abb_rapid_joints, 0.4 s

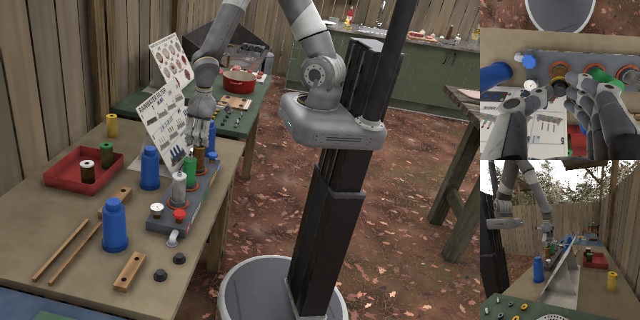R joints 43 32 26 132 -45 26 -62, 425 -123 180, 0 0 -100, 33 94 0, 22, tips 0 -24 176, 30 17 178, 0 21 179, -30 20 178. Torso joints 931. Base. Camera 536 1155 813, -18 -86 -48, -98 14 12
MoveAbsJ [42.8,31.9,26.4,132.5,-44.7,26.3,-61.6], vmax, fine, tool0;
g_MoveTo 21.5;
Set_thumb [0.0,-23.9,175.9];
Set_index [30.3,17.5,177.9];
Set_middle [0.0,20.9,178.8];
Set_ring [-30.3,19.5,178.1];
Set_torso [931.0];
Set_base [0.0,0.0,0.0];

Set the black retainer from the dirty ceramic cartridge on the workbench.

MoveAbsJ [48.5,27.2,31.9,133.1,-40.7,31.2,-68.5], vmax, fine, tool0;
g_MoveTo 5.9;
Set_thumb [0.0,-19.9,174.3];
Set_index [30.3,15.1,176.7];
Set_middle [0.0,15.4,177.0];
Set_ring [-30.3,18.2,177.1];
Set_base [-0.2,0.0,0.0];
